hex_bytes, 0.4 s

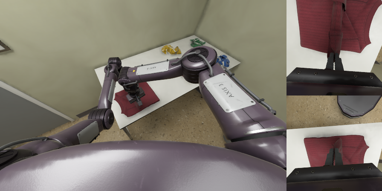R -32 608 334, 16 98 8, -85 18 -50, 4. L -150 609 521, 15 98 9, -85 18 -49, 4. Base. Head 0 57. Camera 1539, 0 84 54, 100 0 0

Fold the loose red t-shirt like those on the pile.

7F68248A1800800800FFF7F881C8A3800800800F43800800800800800
